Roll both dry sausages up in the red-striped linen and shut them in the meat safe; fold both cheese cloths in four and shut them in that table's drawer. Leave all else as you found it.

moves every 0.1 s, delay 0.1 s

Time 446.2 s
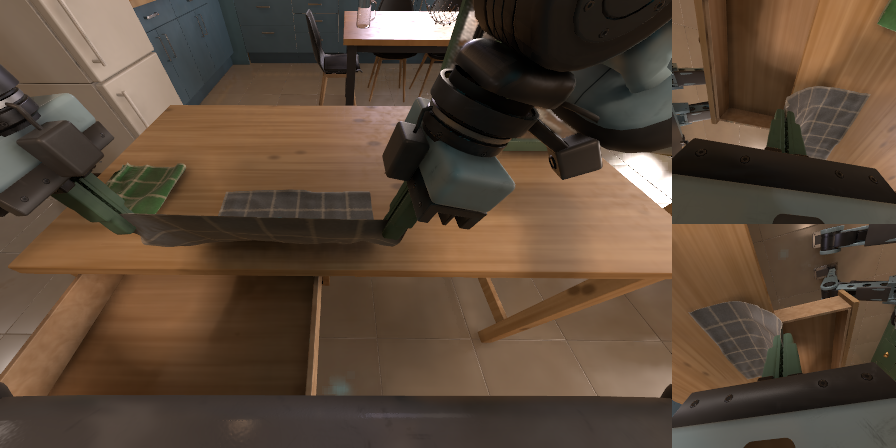C552 R515555290477597500499500400002e600527287 L435554291510599500501500600002e365525257 E500552

hold
hold
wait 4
R500503502499500500500 L500503502498500500500
R500506505498500500500 L500506505497500500500
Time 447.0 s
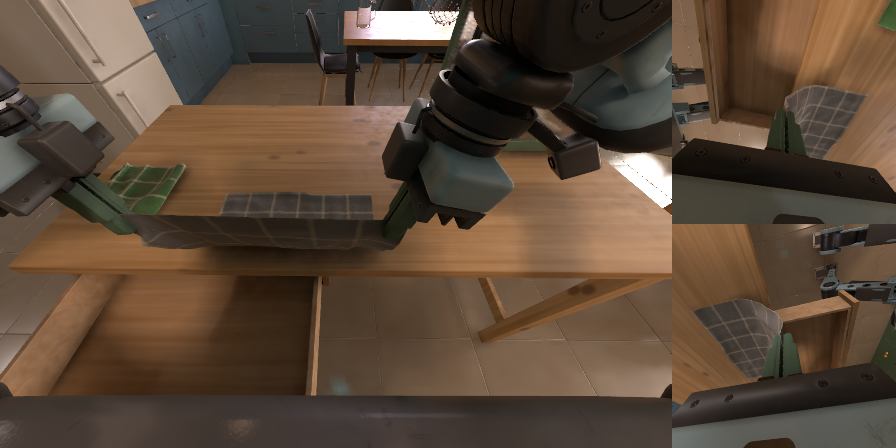C552 R515555290477597500499500400002e600527287 L435554291510599500501500600002e365525257 E500552

R501510510496500500500 L500511510496500500500
R501512514495500500500 L500514514495500500500
R502515520494501500500 L500516519494500500500
R502516524493501500500 L500516523493500500500
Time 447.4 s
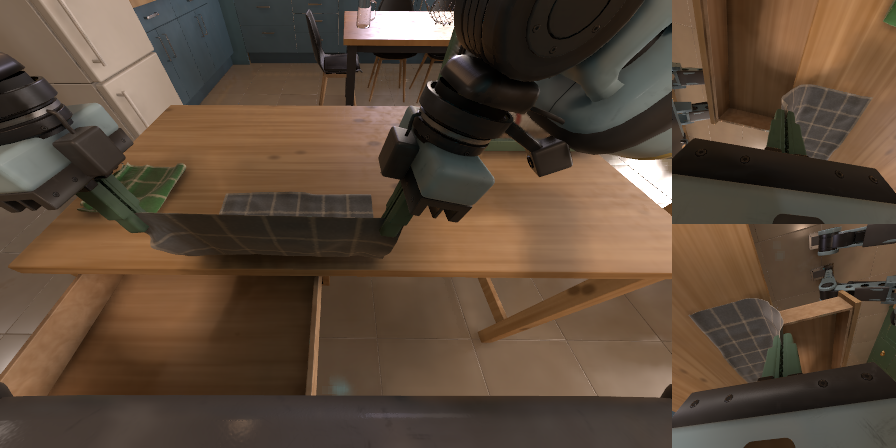C552 R515559294477597495499495400002e600530287 L435558295510599494501506600002e367526260 E500552

R501516526492500500500 L501516526492500500500
R501514527493500500500 L501515527492500500500
R501515527493500500500 L500516527493500500500e514504518
R501516526493500500500 L500517525493500500500e515503517
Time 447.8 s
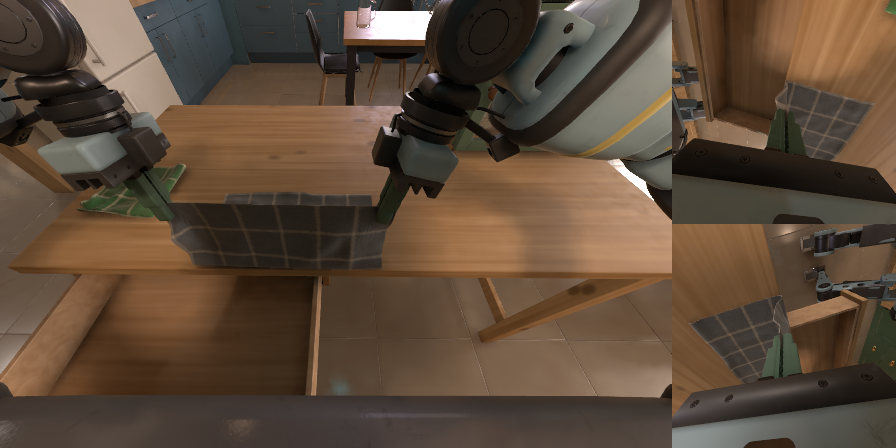C552 R516566305477596484499483401002e598536289 L436565305511598482501518598002e372529268 E500552

R501518525492500500500 L500518525493500500500
R500519524493500500500 L500519524493500500500
R501520524493500500500 L500520523493500501500
R501520524493500500500 L501520523493500501500
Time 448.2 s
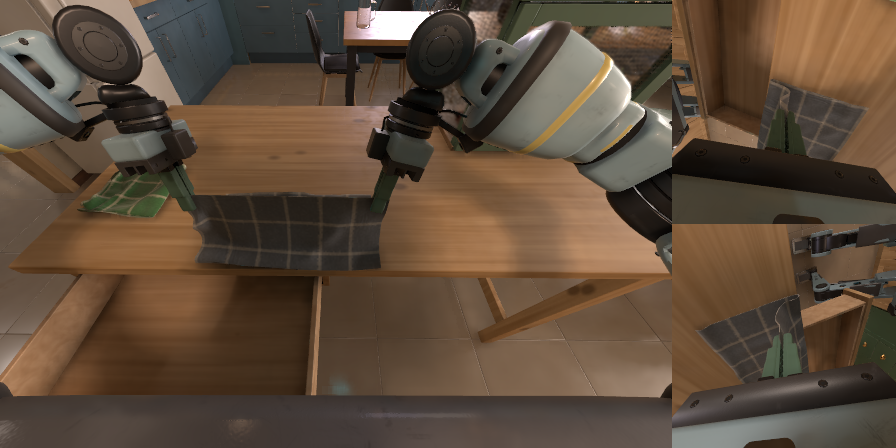C552 R516574316477594473499472404002e592541291 L436573317511595472501528596002e379532275 E500552

R501520524493501500500 L501521523493500500500
R501520523494501500500e483504505 L500520523494500500500
R500518520496500500500 L500518520495500500500
R500514517497500500500 L500515516496500501500
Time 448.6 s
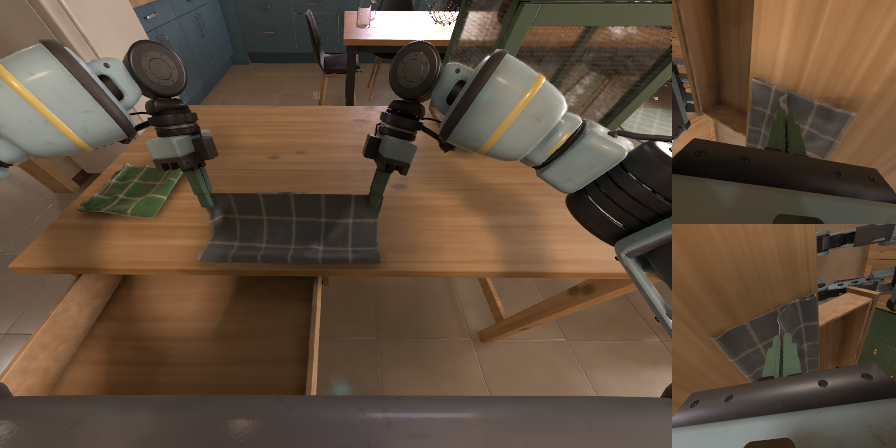C552 R517582326477590463498462408002e585545294 L436581327511592462501539592002e389536283 E500552

R501510513498500500500 L500510512
R501507509498500500500 L500507508499500500500
hold
L500501501
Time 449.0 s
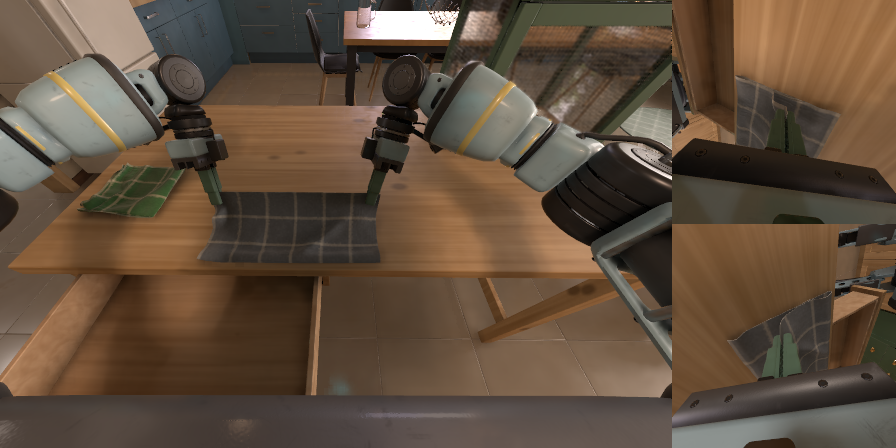C552 R517587331477588459499458409002e579546295 L436586332510590458501542591002e395539287 E500552

hold
hold
hold
hold
R500501502 L500501501
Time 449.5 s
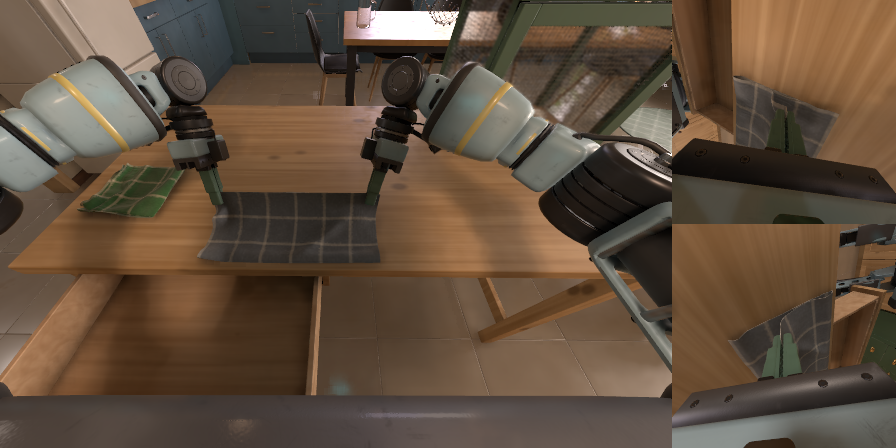C552 R517587332477588459499458409002e579546295 L437587332510590458501543591002e396539287 E500552

R500502503 L500502503
R500504505 L500503506
R501505507 L500504508
R501506510 L500506510
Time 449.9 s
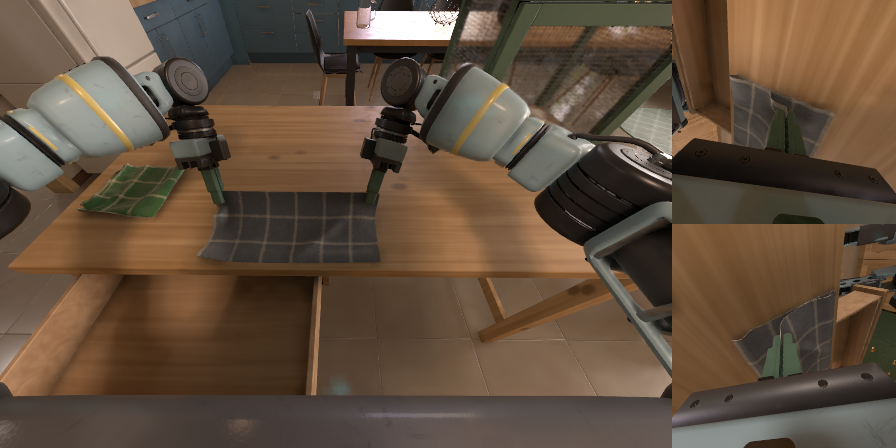C552 R517588333477588459499458409002e577546295 L437587334510590458501543590002e397539288 E500552

R501507512 L500507511
R500508513 L500507512
R500508512 L500507512
R501507510 L500507511
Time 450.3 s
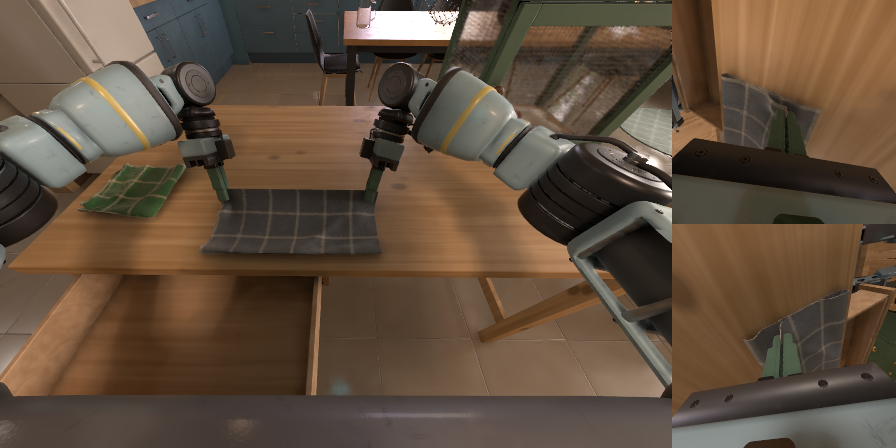C552 R517591338477588459499457410002e572547296 L437590339510590457501543590002e402541291 E500552

R501505509 L500505509
R500503506 L501503506
R500502504 L500502504
R500501502
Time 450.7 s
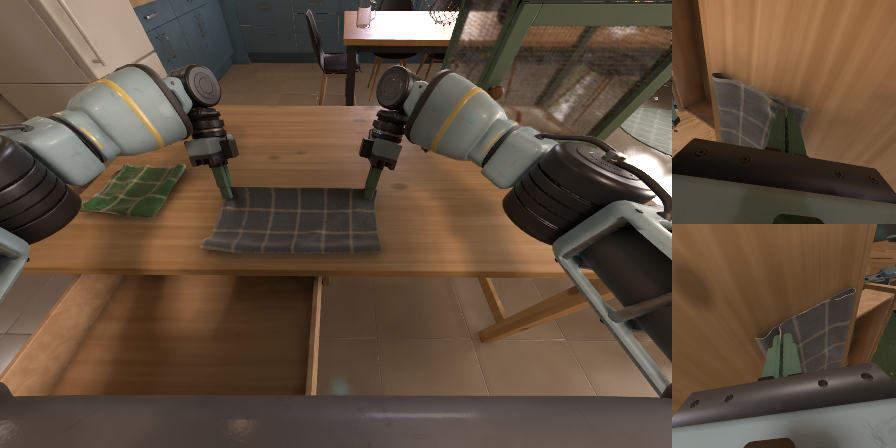C552 R517593341477588459499457409002e568547297 L437592343510590457501543590002e407542293 E500552

L500501501500500501500
hold
hold
hold
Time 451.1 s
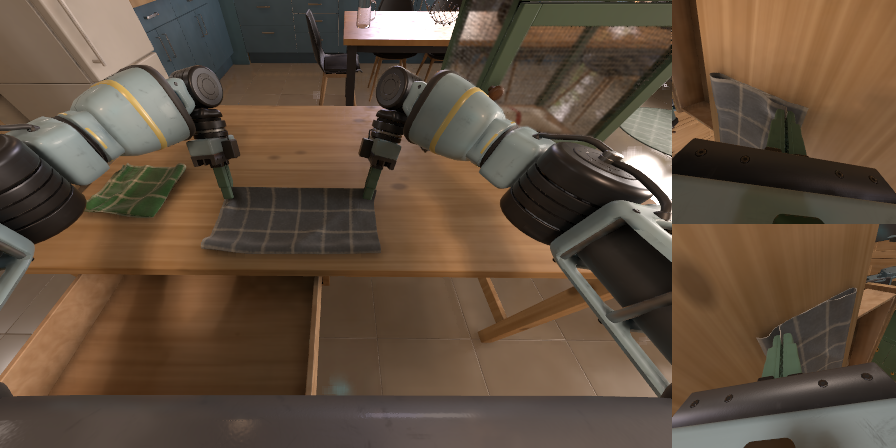C552 R517594342477588459499458409002e567547297 L437593343509590458501543590002e408542293 E500552

R500500501 L499499502
L499499504
R500500501 L500499505
L500500504
R501500501500501500500
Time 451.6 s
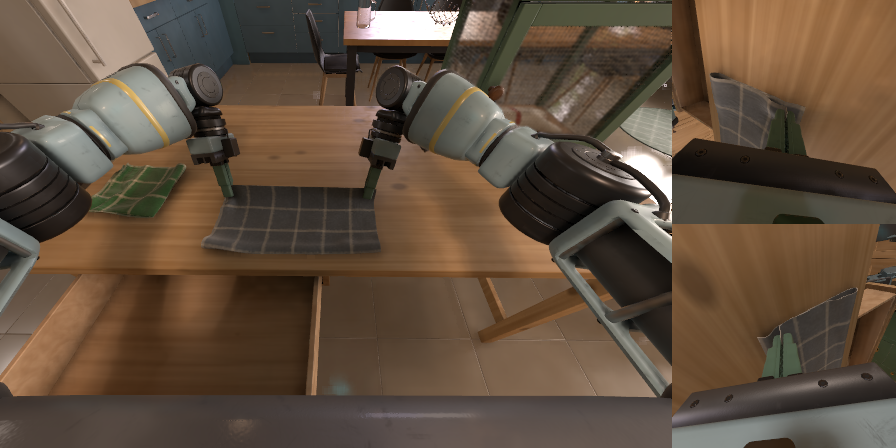C552 R517594342477588459499458409002e566547297 L437592344510590457501543590002e410542294 E500552

hold
hold
hold
L500500501501500499500
R500500500500500500510 L500499501501500499510
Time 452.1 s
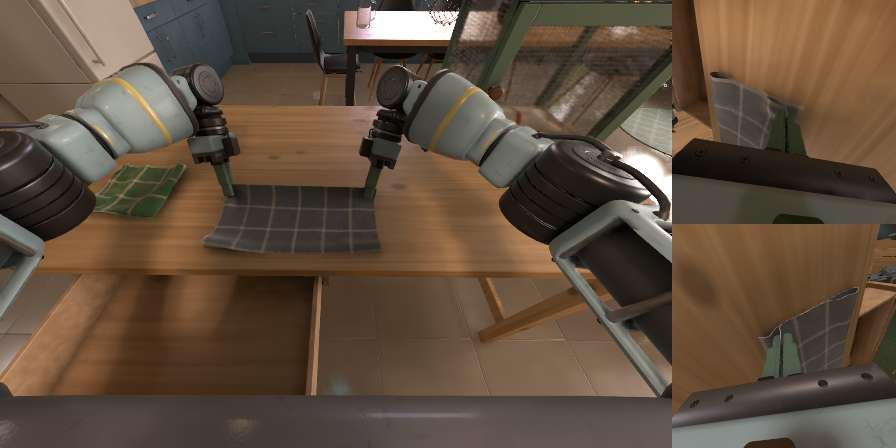C552 R517594342477588459498458409002e566547297 L437592345510590458501543590002e411542294 E500552

R500499500501500500506 L499499500500500500506
R500499500501499500504 L500499500500500500503
R500498500 L501499501501500500500
R499498500501500500510 L500499501501500500513
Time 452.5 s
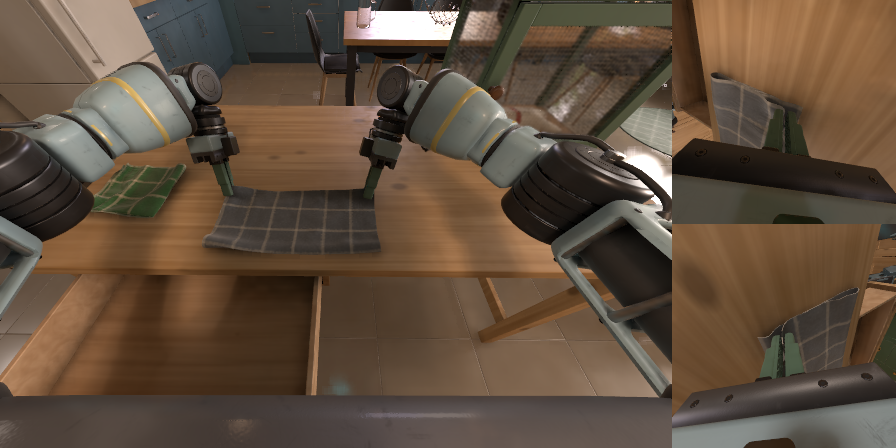C552 R517593343477589460498459409008e567546297 L437592345510590458501542591006e411541294 E500552

L499499501501500500500
R500499501501500500507 L500498501501500500506
R500498502502500500500 L500498502502500500500
R499498504502500500503 L500499503502500500503
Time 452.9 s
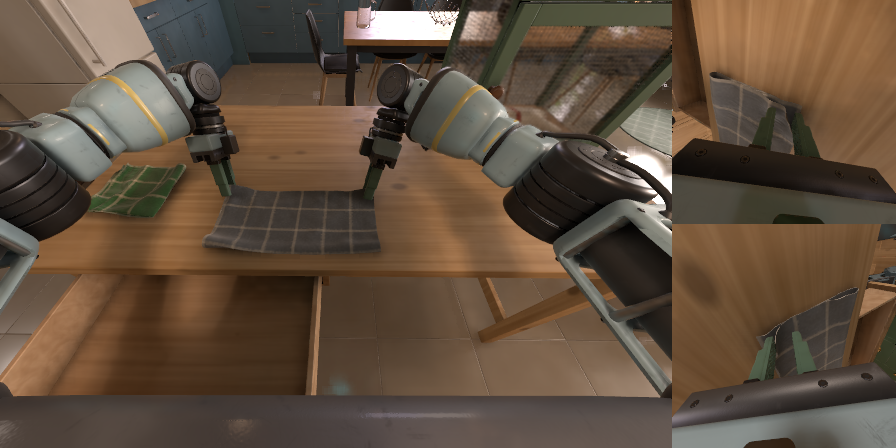C552 R517593343477589461498460409025e567546297 L437592346510591460501540592025e410541294 E500552

R500498507503500500500 L500499506503500500500e501495500
R500499511505499500500 L501498510505500500500
R500499515507500500500 L500498514507500500500
R499497518508500500500 L500497516508500499500
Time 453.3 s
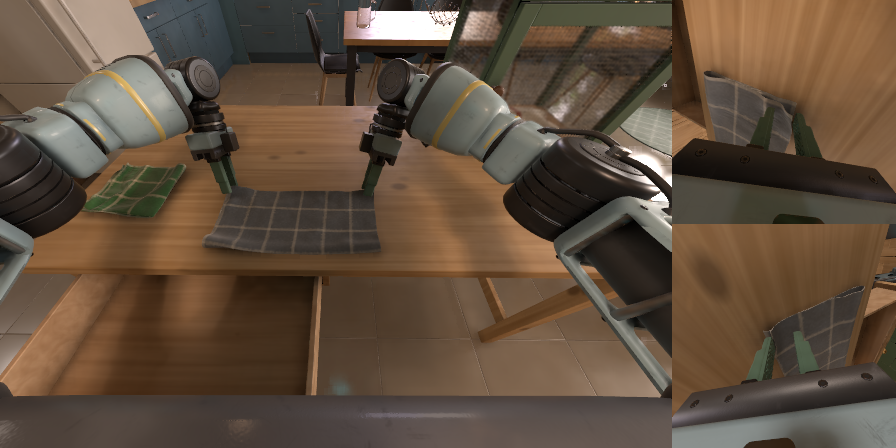C552 R517592346477591466499464407028e567545297 L437591348510593464501536593028e410539294 E500552

R500493518508500499500 L500494515508500499500
R500488514509500499508 L500489513509500500508
R500483509509500500500 L500483508509500500500
R501479505509500500512e517487499 L500478504509500500506
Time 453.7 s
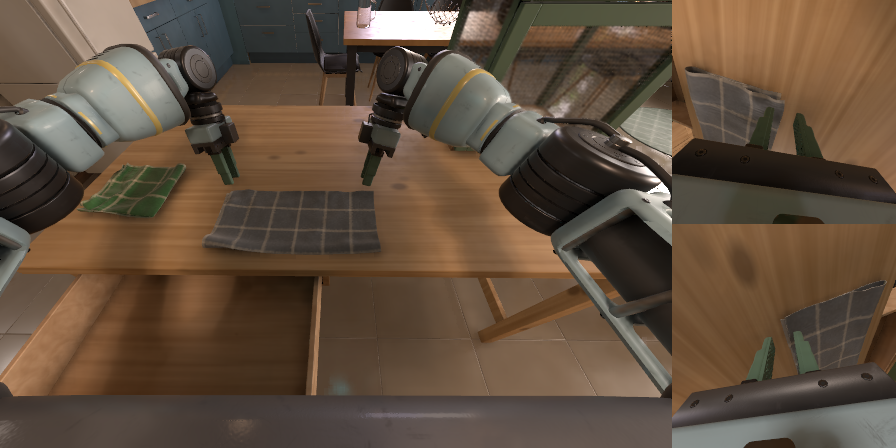C552 R517589353478595477499476403030e565542297 L437588354511596476502524597036e410537293 E500552

R500477502508500500500 L500477502508500500500
R500479500506500500500 L500480500506500500500
R500485500504500500500 L500485499504500500500
R500491499503500500500 L500490500503500500500
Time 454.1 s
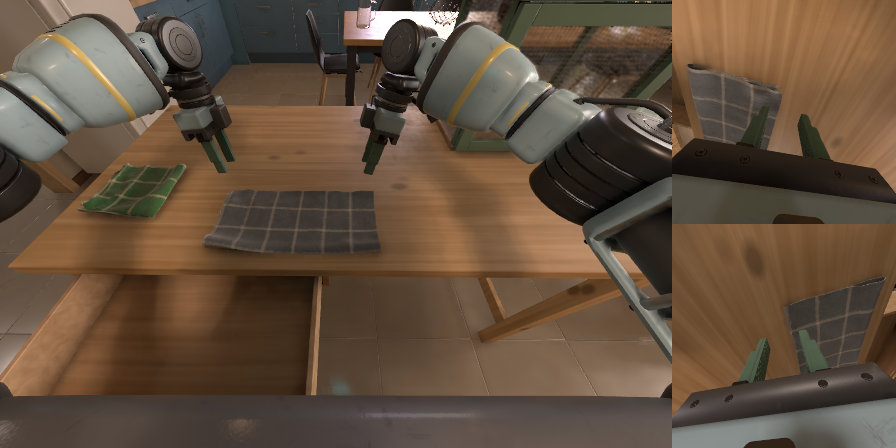C552 R517580354478597488499487401042e571537297 L437579356511599487502513599042e404533291 E500552

R500495500
R500498500
hold
hold
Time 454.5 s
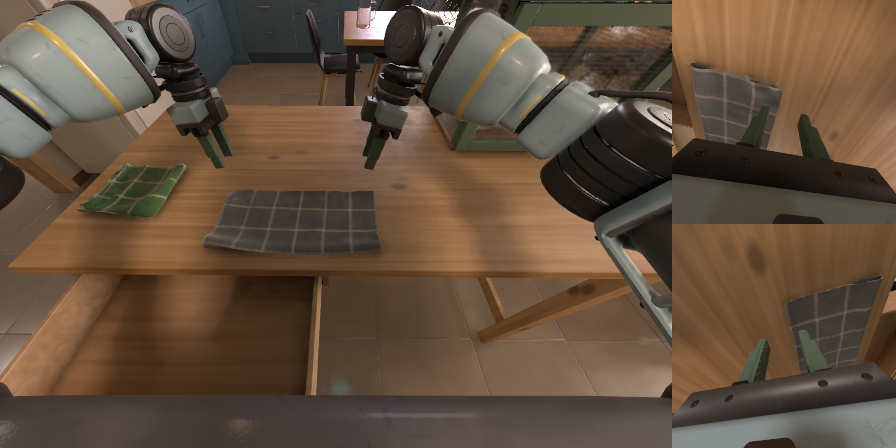C552 R517577354478597491499490400042e573536296 L437576355511599490501510599042e402532290 E500552

R500500498500502500500 L502500499500501500500
R501500495500504501500 L505500499500503500500
R502500491500508501500 L508500499501506500500e502496500
R502500488501511501500 L511500498501509500500
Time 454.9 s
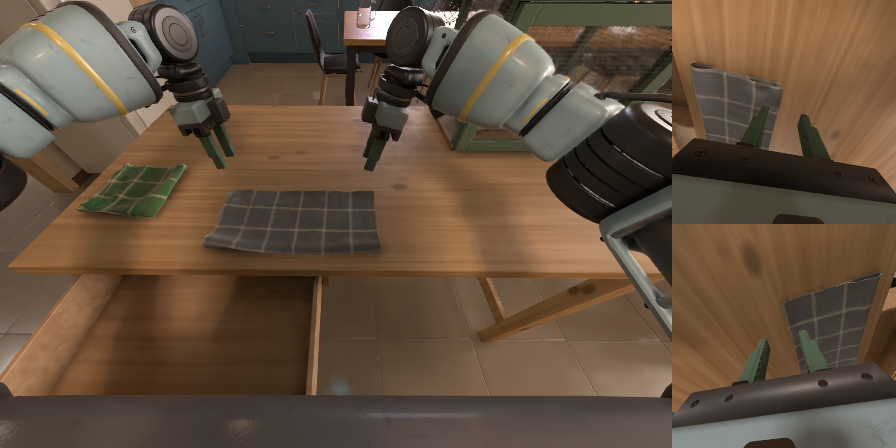C552 R517577352477597492495490401042e575536296 L438576355510599490505510599042e402532290 E500552

R502500485501514501500 L514499498502511500500
R502500482501516501500 L517500497502512500500
R502500481501517501500e525500493 L518500497502513500500
R503500480501518501500e526499491 L518500497502513501500
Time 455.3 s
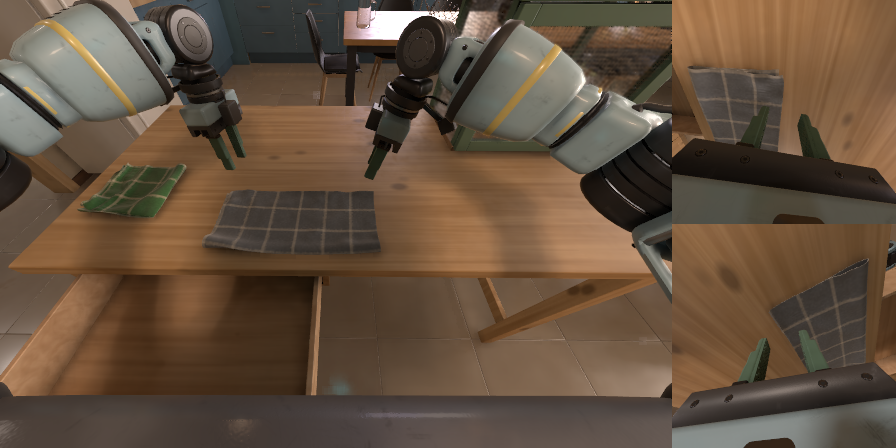C552 R518577346475597499473492404042e585538294 L445576354509599491521507598042e404531291 E500552

R503500480500518502500e524500491 L518500498502513501500
R503501481500517502500 L518500498502513500500
R503500481501517501500 L518500498502514500500
R503500481501518501500 L518500497502514500500
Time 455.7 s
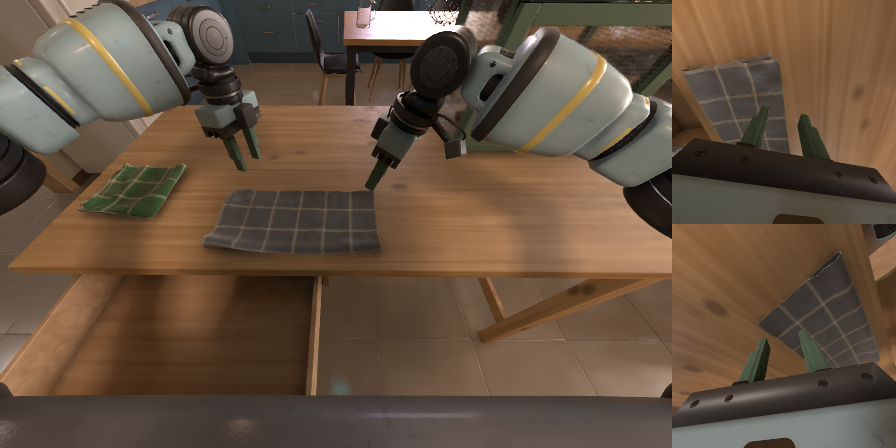C552 R519577337474596508449493414042e595538290 L452576353506600493540504592042e407530292 E500552

R504500481501518501500 L518500497502513500500
R504500481500517501500 L518500498502513500500
R503500481500517501500 L518500498501513500500
R503500481501517501500 L517500497501513501500
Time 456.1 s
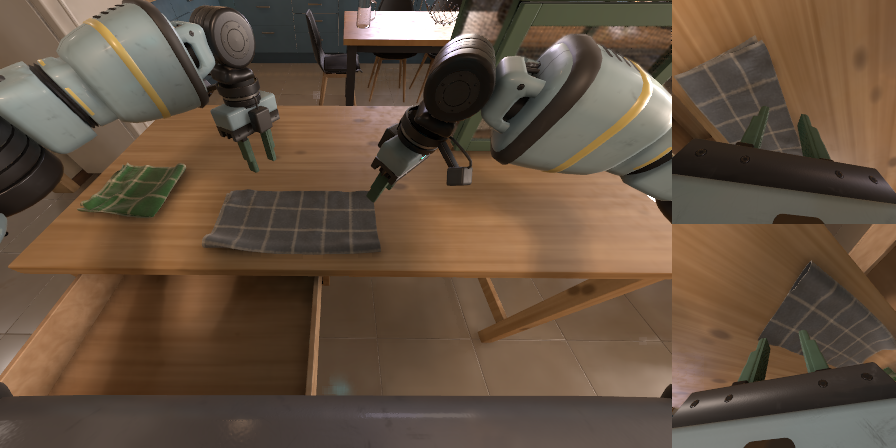C552 R521577329475596516428493431042e602538287 L460576352504600495558502582042e411531293 E500552

R503501482501517501500 L519501497502513501500e510496502
R503501483501517501500 L521501497502514500500
R502503485501516501500e504495497 L525502497502514500500
R500505487500515500500e502496499 L529504496501515501500
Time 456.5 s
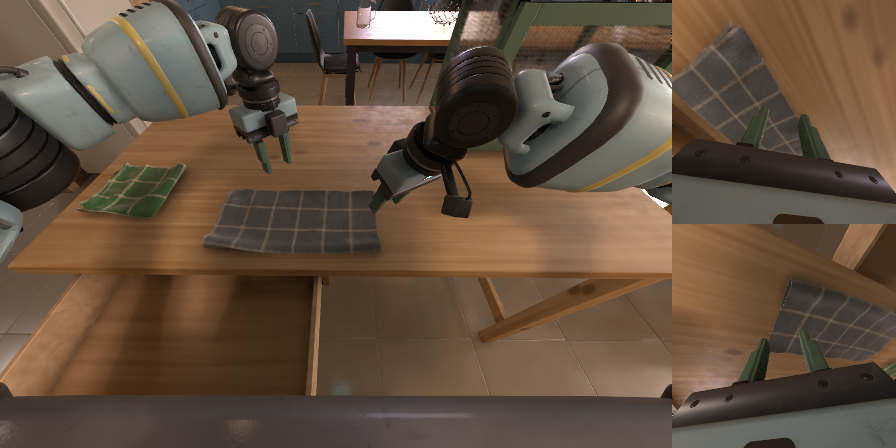C552 R522577321479595524413493451042e606537285 L469576350503600496573501568042e416530295 E500552

R499507490500513500500 L534507495501516501500
R497508492500512500500 L538509494501517501500
R496509494500511500500 L540509494501517501500
R496509494499511500500 L541509493501518502500
